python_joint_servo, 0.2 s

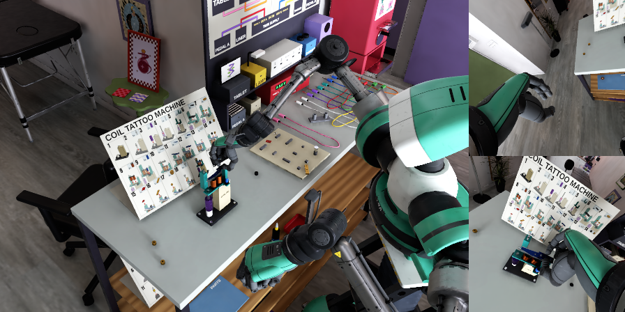R joints -32 135 39 113 79 -67 113, 533 -239 1071, 15 15 -98, 69 -73 -1, 3, tips 17 33 107, 18 57 109, 6 44 66, -10 42 58, -21 41 53. L joints 84 62 -40 113 78 -98 32, 470 254 1197, 0 0 -100, -98 18 0, 21, tips 15 -29 124, 24 -65 125, 6 -65 126, -10 -40 66, -21 -40 59. Torso joints 274. Base. Camera 562 742 1950, -5 -76 -65, -100 7 0
right.servo_j([-0.560, 2.360, 0.681, 1.978, 1.377, -1.177, 1.969])
right.gripper.move(0.003)
right.move_thumb(0.017, 0.033, 0.107)
right.move_index(0.018, 0.057, 0.109)
right.move_middle(0.006, 0.044, 0.066)
right.move_ring(-0.010, 0.042, 0.058)
right.move_little(-0.021, 0.041, 0.053)
left.servo_j([1.463, 1.086, -0.706, 1.968, 1.357, -1.716, 0.562])
left.gripper.move(0.021)
left.move_thumb(0.015, -0.029, 0.124)
left.move_index(0.024, -0.065, 0.125)
left.move_middle(0.006, -0.065, 0.126)
left.move_ring(-0.010, -0.040, 0.066)
left.move_little(-0.021, -0.040, 0.059)
torso.move(0.274)
base.move(0.000, 0.000, 0.000)

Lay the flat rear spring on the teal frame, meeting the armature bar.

right.servo_j([-0.564, 2.368, 0.682, 1.973, 1.381, -1.186, 1.986])
right.gripper.move(0.000)
right.move_thumb(0.018, 0.037, 0.105)
right.move_index(0.019, 0.052, 0.106)
right.move_ring(-0.010, 0.042, 0.059)
left.gripper.move(0.022)
